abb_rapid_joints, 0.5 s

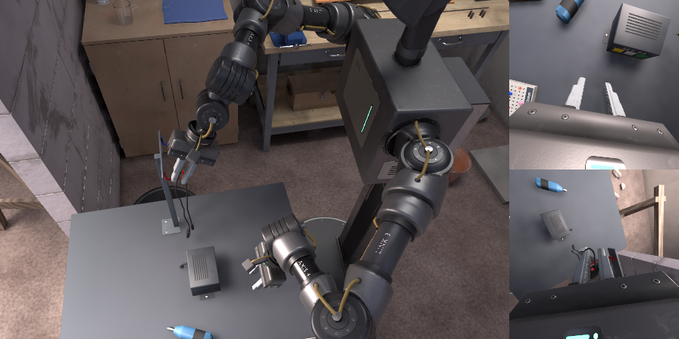R joints 115 -17 -106 65 -63 6 -95, 606 161 1221, 44 22 -87, 90 -1 44, 15. L joints 78 56 -103 132 -72 -42 -12, 425 336 966, 37 4 -93, 11 -99 1, 34. Torso joints 863. Camera 494 712 1975, -8 -60 -80, -100 9 3
T_ROB_R: MoveAbsJ [114.8,-17.3,-105.6,65.0,-63.1,6.2,-94.8], vmax, fine, tool0;
T_ROB_R: g_MoveTo 14.9;
T_ROB_L: MoveAbsJ [78.0,55.9,-103.1,131.8,-71.9,-41.5,-11.7], vmax, fine, tool0;
T_ROB_L: g_MoveTo 33.7;
Set_torso [863.2];

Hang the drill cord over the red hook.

T_ROB_R: MoveAbsJ [121.5,-17.9,-98.3,73.9,-69.2,6.7,-85.3], vmax, fine, tool0;
T_ROB_R: g_MoveTo 60.1;
T_ROB_L: MoveAbsJ [78.0,55.9,-103.1,131.7,-72.0,-41.5,-11.7], vmax, fine, tool0;
